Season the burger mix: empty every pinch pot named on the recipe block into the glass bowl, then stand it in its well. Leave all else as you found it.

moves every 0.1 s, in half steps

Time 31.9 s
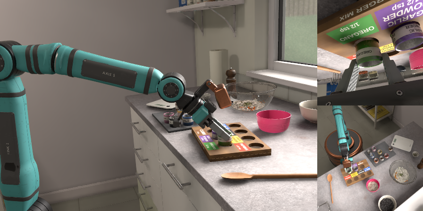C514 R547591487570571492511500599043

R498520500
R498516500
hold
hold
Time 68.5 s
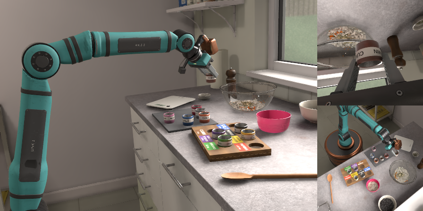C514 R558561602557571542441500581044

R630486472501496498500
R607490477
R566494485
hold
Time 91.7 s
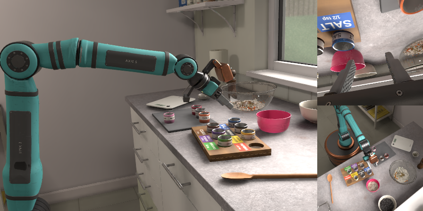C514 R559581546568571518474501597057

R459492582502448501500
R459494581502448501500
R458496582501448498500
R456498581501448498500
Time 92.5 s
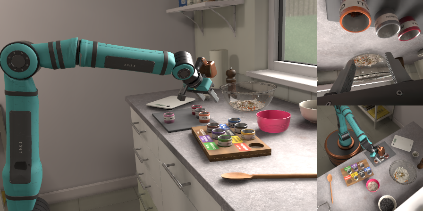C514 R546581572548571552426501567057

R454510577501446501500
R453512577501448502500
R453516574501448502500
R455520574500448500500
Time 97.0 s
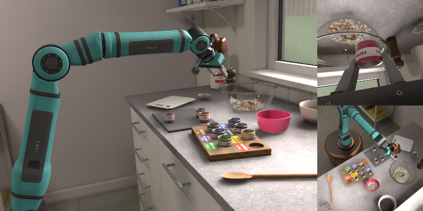C514 R566560596550571550429500570044

R586490513501532499500
hold
hold
hold
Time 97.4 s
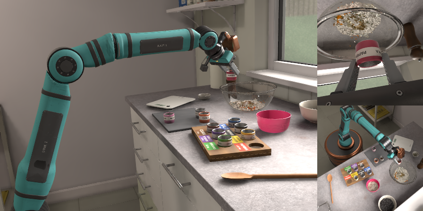C514 R577559598556571543439500580044

hold
hold
hold
R502496501514516511500
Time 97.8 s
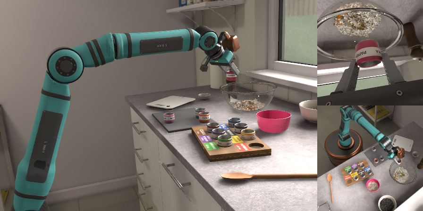C514 R577559598556571543440500580044

R505496504530536523500
R512496507550556540500
R518496509562570548500
R524490511569576553500
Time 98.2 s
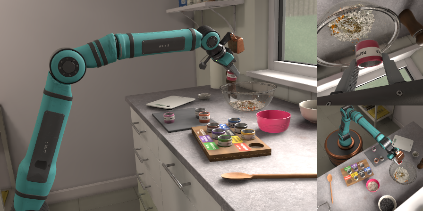C514 R579559599555571545463473589044

R528486511572580556500
R534482513576580556500
R538478517577580556500
R541476519580578558500
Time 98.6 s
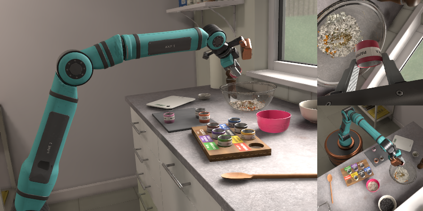C514 R584557601554568549516434574044

R543472519582576558500
R544470519587572559500
R543464519589568559500
R543462519593562559500
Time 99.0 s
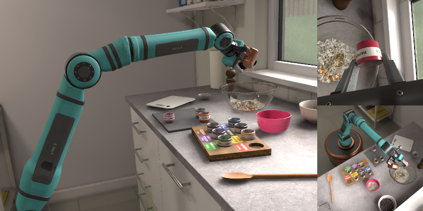C514 R592553604555561557561424522044

R537458520596556558500
R526456517601548555500
R513454513606540551500
R504456507602530540500
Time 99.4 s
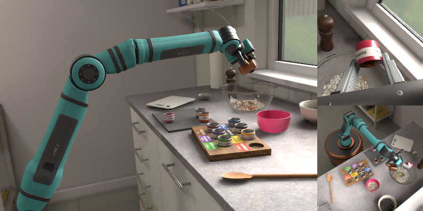C514 R597548607556547569580446472044

R499460503597522528500
R499468503588514516500
R498474501579508502500
R499478498569504491500
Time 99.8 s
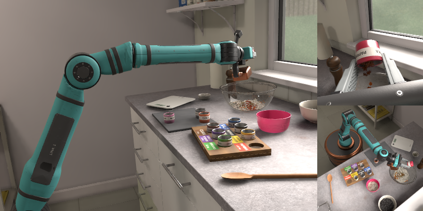C514 R598542608559516579580484443044

R498482497549502489500
hold
hold
hold
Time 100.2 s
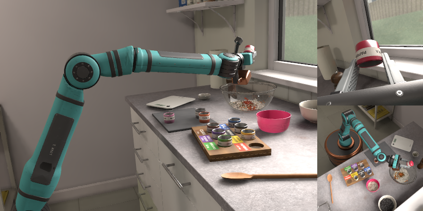C514 R598540607561492579579496439044

hold
hold
hold
hold
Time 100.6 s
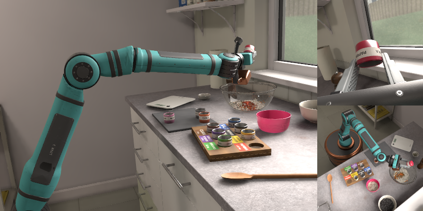C514 R598540607561492579579496439044

hold
R497496502
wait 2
R489500466484502495500
R481504429463502488500
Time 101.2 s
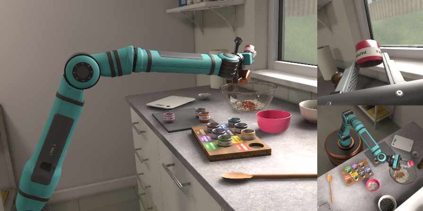C514 R598540607561493579579495439044

R470506389440502478500
R465510370425500469500
R465516358412496457500
R465520349403490447500
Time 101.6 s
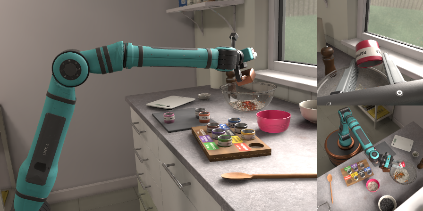C514 R593542588561512578575462447044

R465522346397484440500
R465526347395478439500
R462526350394474436500
R464530353395468437500
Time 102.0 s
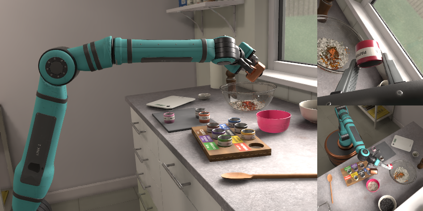C514 R588546563562535571558419490044

R464530354395462438500
R466534355397458439500
R467536352397454441500
R464538349397450444500
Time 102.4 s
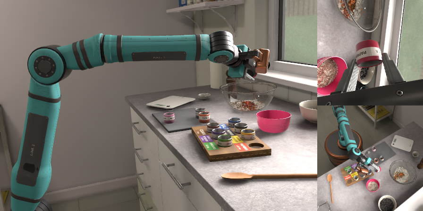C514 R583552539562551559523416548044

R463544347398448449500
R463550342398446454500
R462556343407450461500
R464560344412454468500
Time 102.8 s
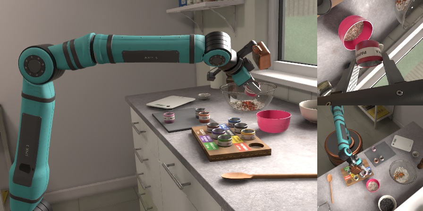C514 R577560514563564545484454587044

R466566355426464474500
R470568368437472480500
R473570388454482485500
R477572406469490491500
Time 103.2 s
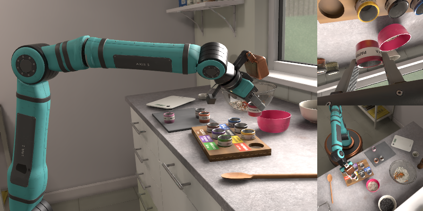C514 R572571492565570531463492593044

R483574433483496495500
R488576456
R492570477
R493560491
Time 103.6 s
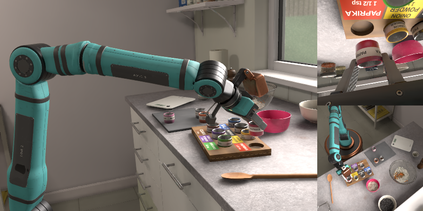C514 R570584483565571527462500592044

R495538496
hold
hold
hold
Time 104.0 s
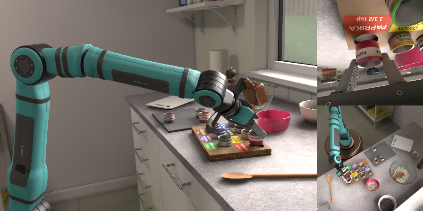C514 R570589482565571527462500592044

hold
R497504501
R497512501
R497520501
R497522501
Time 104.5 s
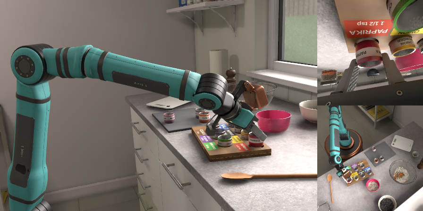C514 R570591482565571527462500592044

R497520501
R497516501
hold
hold
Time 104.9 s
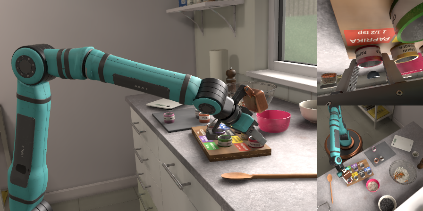C514 R570594482566571527462500592044

hold
R497500501500500500516
hold
hold
hold
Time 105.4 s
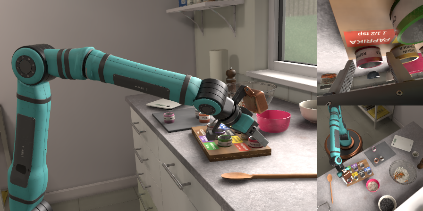C514 R570594482565571527462500592060

R498492499
R498478499
R496458498
R492434499
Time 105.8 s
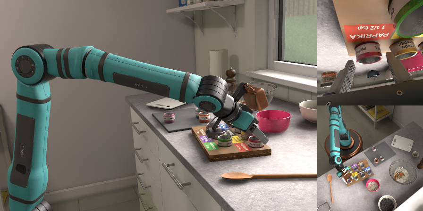C514 R570591482565571527462500592060

R484418496
R468406489
R449398481
R427396472
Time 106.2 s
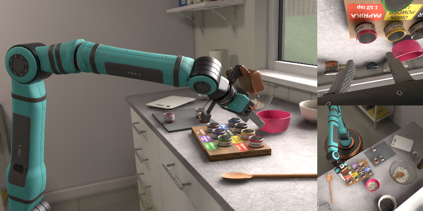C514 R567579481565571527462500592060

R414400467
R411410465
R416426467
R442452478
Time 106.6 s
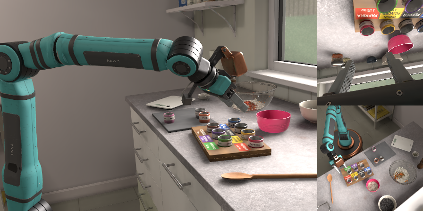C514 R552563475566570527462500592060

R467474486
hold
R496496498
hold
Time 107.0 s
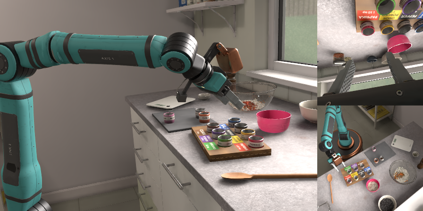C514 R550562474565571527462500592060

hold
hold
hold
hold
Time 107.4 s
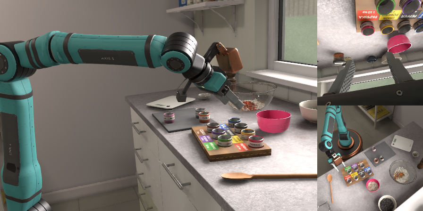C514 R550561474565571527462500592060

hold
hold
hold
hold
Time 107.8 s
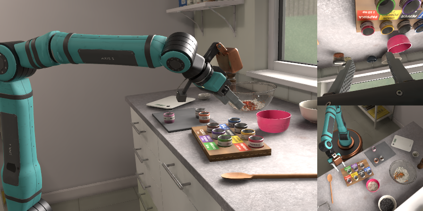C514 R550561474565571527462500592060

done
